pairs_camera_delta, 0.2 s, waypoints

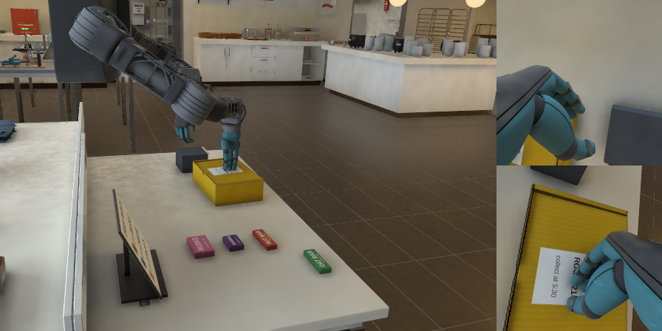R -78 4 1672, -5 99 -16, 2 16 99, 14, tips 15 32 124, 21 61 125, 4 61 125, -12 62 122. L -228 -123 1792, 23 63 75, 39 -76 52, 40, tips 15 -19 125, 21 -74 126, 4 -75 126, -13 -75 122. Base. Camera 636, 4 -95 -32

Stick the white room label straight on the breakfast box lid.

R: position x=-10 y=-7 z=-13 rotation rx=-0.7 ry=+0.2 rz=+0.6 grip=+3 thumb thumb_x=-1 thumb_y=+0 thumb_z=+0 index index_x=+0 index_y=+4 index_z=+1 middle middle_x=+0 middle_y=+2 middle_z=+1 ring ring_x=+0 ring_y=+1 ring_z=+0 | L: position x=+1 y=+1 z=+0 grip=-1 thumb thumb_x=+0 thumb_y=+0 thumb_z=+0 index index_x=+0 index_y=+0 index_z=+0 middle middle_x=+0 middle_y=+0 middle_z=+0 ring ring_x=+0 ring_y=+0 ring_z=+0 | base forward=+0 left=+0 turn_left=+0.0
